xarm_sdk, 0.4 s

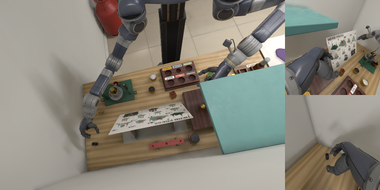R 580 -544 125, 51 19 -84, 31 -95 -3, 42, tips 15 18 124, 24 75 126, 6 76 125, -10 40 66, -22 39 59. L 364 84 271, -18 -68 -71, -97 26 0, 29, tips 16 -16 125, 15 -77 126, 6 -44 74, -10 -40 66, -21 -39 59. Base. Camera 664 -110 999, -32 -13 -94, 5 99 -16
right.set_servo_cartesian([580.1, -543.7, 124.9, -178.0, -32.7, 17.2])
right.set_gripper_position(373)
right.move_thumb(14.9, 18.3, 124.0)
right.move_index(23.7, 75.2, 125.5)
right.move_middle(6.0, 75.7, 125.0)
right.move_ring(-10.0, 40.1, 65.6)
right.move_little(-21.8, 39.0, 59.1)
left.set_servo_cartesian([364.3, 84.4, 270.6, -179.8, -45.1, -105.2])
left.set_gripper_position(258)
left.move_thumb(15.5, -16.2, 124.6)
left.move_index(15.4, -77.2, 125.8)
left.move_middle(6.2, -43.5, 74.0)
left.move_ring(-10.2, -40.5, 66.2)
left.move_little(-21.4, -38.6, 59.2)
base.move(0.0, 0.0, 0.0)

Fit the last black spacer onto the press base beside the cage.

right.set_servo_cartesian([599.7, -581.0, 81.9, -179.6, -30.2, 8.0])
right.set_gripper_position(371)
right.move_thumb(15.0, 18.1, 124.0)
right.move_index(23.7, 75.3, 125.5)
right.move_middle(6.4, 75.9, 125.2)
right.move_ring(-10.0, 40.1, 65.8)
right.move_little(-21.2, 39.2, 58.8)
left.set_servo_cartesian([364.4, 84.5, 270.5, -179.8, -45.1, -105.2])
left.set_gripper_position(259)
left.move_thumb(15.4, -16.3, 124.6)
left.move_middle(6.2, -43.5, 73.4)
left.move_ring(-10.2, -40.4, 66.2)
left.move_little(-20.6, -38.8, 58.7)
base.move(0.0, 0.1, 0.0)
